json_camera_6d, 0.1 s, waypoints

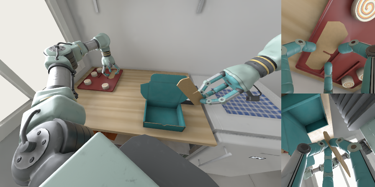R 227 15 346, -71 56 43, -55 -5 -84, 1, tips 0 -6 146, 10 6 146, -6 4 146. L -232 -157 751, 1 72 70, -58 58 -58, 47, tips 0 30 133, 30 -17 134, -26 -15 132. Base. Head 36 44. Camera 1331, 0 -72 -70
{"right": {"position": [0.227, 0.015, 0.346], "rotation": [0.446, 0.828, -0.340, -0.546, -0.049, -0.836], "gripper": 0.001, "thumb": [0.000, -0.006, 0.146], "index": [0.010, 0.006, 0.146], "middle": [-0.006, 0.004, 0.146]}, "left": {"position": [-0.232, -0.157, 0.751], "rotation": [0.818, 0.395, -0.418, -0.575, 0.575, -0.581], "gripper": 0.047, "thumb": [0.000, 0.030, 0.133], "index": [0.030, -0.017, 0.134], "middle": [-0.026, -0.015, 0.132]}, "base": [0.000, 0.000, 0.000], "head": [0.632, 0.769]}

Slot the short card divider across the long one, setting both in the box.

{"right": {"position": [0.228, 0.015, 0.345], "rotation": [0.438, 0.827, -0.351, -0.552, -0.061, -0.831], "gripper": 0.000, "thumb": [0.000, 0.001, 0.143], "index": [0.001, 0.000, 0.141], "middle": [0.003, -0.002, 0.141]}, "left": {"position": [-0.217, -0.153, 0.734], "rotation": [0.813, 0.404, -0.419, -0.583, 0.570, -0.579], "gripper": 0.032, "thumb": [0.000, 0.029, 0.133], "index": [0.023, -0.011, 0.130], "middle": [-0.024, -0.016, 0.132]}, "base": [0.000, 0.000, 0.000], "head": [0.618, 0.772]}
